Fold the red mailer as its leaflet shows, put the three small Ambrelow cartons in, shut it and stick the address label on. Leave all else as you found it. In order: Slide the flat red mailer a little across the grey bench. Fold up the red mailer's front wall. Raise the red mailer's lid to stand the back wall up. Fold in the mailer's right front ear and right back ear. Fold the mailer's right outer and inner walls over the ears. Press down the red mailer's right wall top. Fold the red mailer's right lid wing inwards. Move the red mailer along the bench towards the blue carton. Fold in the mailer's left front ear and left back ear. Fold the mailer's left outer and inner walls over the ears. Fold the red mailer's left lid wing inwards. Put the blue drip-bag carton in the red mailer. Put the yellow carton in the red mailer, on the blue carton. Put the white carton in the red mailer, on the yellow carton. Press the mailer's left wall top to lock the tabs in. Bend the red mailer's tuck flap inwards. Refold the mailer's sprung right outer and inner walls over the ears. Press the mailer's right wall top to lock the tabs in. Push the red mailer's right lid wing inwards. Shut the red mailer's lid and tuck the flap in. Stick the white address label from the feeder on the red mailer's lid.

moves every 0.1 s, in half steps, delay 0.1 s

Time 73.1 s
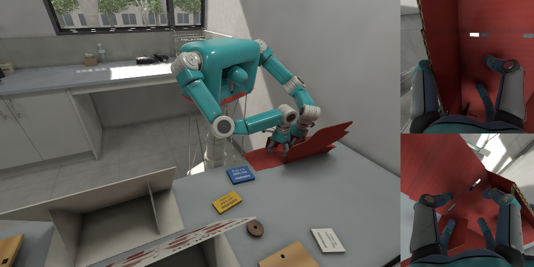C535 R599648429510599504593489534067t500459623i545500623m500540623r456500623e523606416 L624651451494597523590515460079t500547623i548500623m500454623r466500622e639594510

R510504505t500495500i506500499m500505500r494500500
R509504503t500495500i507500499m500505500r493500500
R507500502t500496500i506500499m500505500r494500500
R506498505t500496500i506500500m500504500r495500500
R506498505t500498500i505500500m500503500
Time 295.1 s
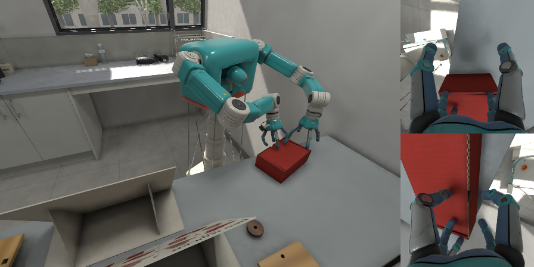C535 R593638431522593470515527595069t500456623i539500623m500539623r457500623e529579398 L629635438497600499599503484122t500572623i571500623m500436625r430500624e644579510

R437432471t500499501i507500502m500507502r497500501 L495454512t500497500i495500500m500499498r503500499
R434438468t500489503i518500505m500518505r485500504 L497472509t500497500r504500500
R446452473t500488503 Lt500496500r503500500
R466470483 L499496502t500499500i497500500m500503500r503500500
R486486494 Lt500491502i486500502m500514502r514500502
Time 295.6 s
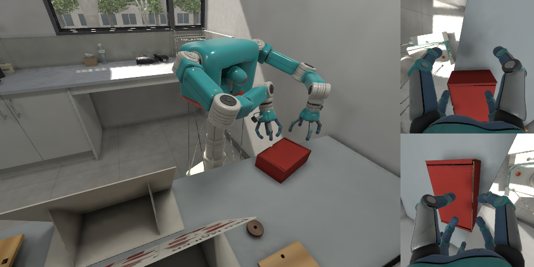C535 R579623424522593470515527595060t500462623i536500623m500536623r464500623e518570387 L629626441500600500599500483114t500565624i563500623m500437623r437500623e647574511

R496494499i502500500m500502500 Lt500499500i497500500m500503500r502500500
Lt500500499i503500499m500496499r497500499
hold
hold
hold
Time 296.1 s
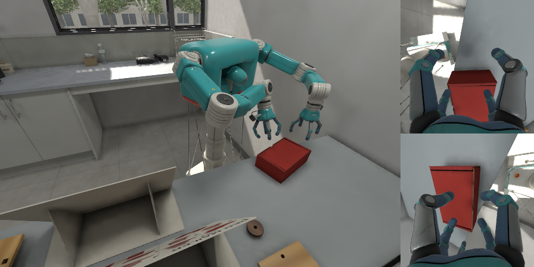C535 R577621423521593470515527595065t500460623i539500623m500539623r461500623e516569386 L629626441500600500599500483109t500562623i561500623m500439623r439500623e647574511

R499498502 Li501500500m500499500
hold
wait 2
B499500501
B498500506
B495500514
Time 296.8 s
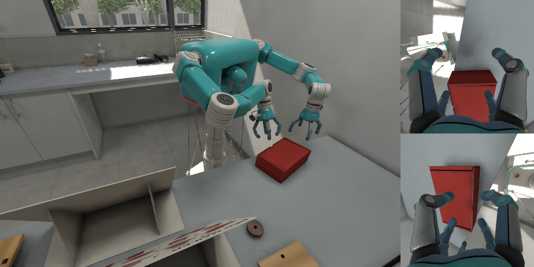C535 R577621423521593470515527595066t500460623i540500623m500539623r461500623e516569386 L629626441500600500599500483112t500563623i563500623m500437623r438500623e647574511

B492500523
L497496505 B489501530
B486502537
L501498502 B483503546
R499498502 B481504555
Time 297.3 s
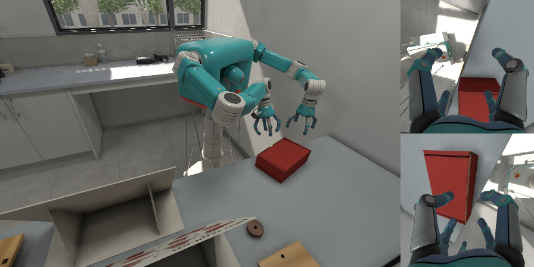C535 R580621431524593472506527596066t500460623i540500623m500539623r461500623e522569389 L630626454500600500600500492112t500563623i563500623m500437623r438500623e642574524

L499496502 B479505564
R501498502500498500500 L499496502 B477506574
B475506586
L501498502 B473507598
R499496502 B472509603
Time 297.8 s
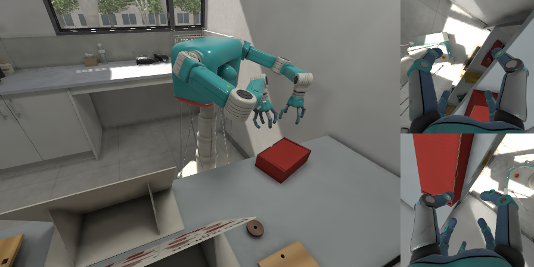C535 R583621449529593478487527595066t500460623i540500623m500539623r461500623e533569396 L628626481500600500599500511112t500563623i563500623m500437623r438500623e628574550

L499498502 B472511606
R500498500 B471513609
L501498502500498500500 B469514613
R499498502 B469516612
B469519610
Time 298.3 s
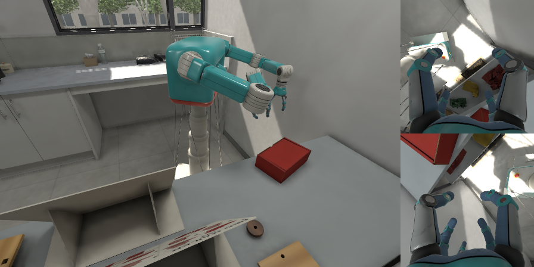C535 R585621476534593487460527587066t500460623i540500623m500539623r461500623e553569410 L619626520500600500591500540112t500563623i563500623m500437623r438500623e599575585

B469521610
B469523611
B470526607
B471528604
B472530601
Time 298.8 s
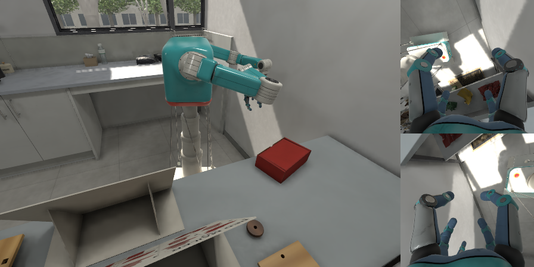C535 R580621502537593497436527572066t500460623i540500623m500539623r461500623e569569430 L600626553500600500576500565112t500563623i563500623m500437623r438500623e561575610

B473532597
L500498500 B475535590
B476537584
B478538580
B480540572
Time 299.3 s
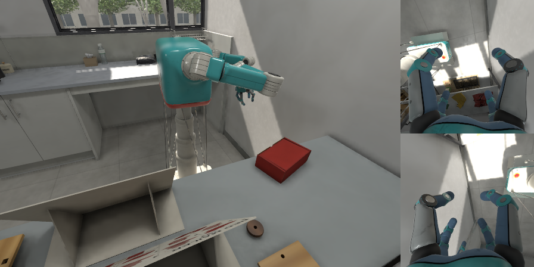C535 R572621520536593506421527556066t500460623i540500623m500539623r461500623e577569448 L580626575500600500559500581112t500563623i563500623m500437623r438500623e528575622

B483542565
B485543557
B488545550
L499496498 B492546542
B495547533
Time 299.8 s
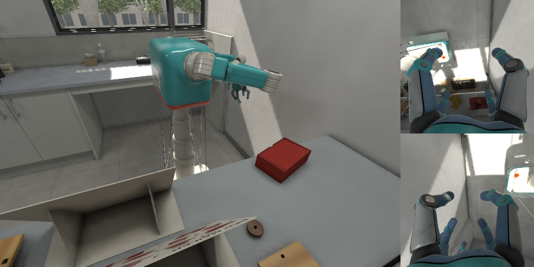C535 R566621529535593510415527546066t500460623i540500623m500539623r461500623e580569459 L568626584500600500549500587112t500563623i563500623m500437623r438500623e509575625

R500498500 L500498500 B493548518
L501498498500502500500 B487548512
R494494494 B480547520
B474546523
B467545523
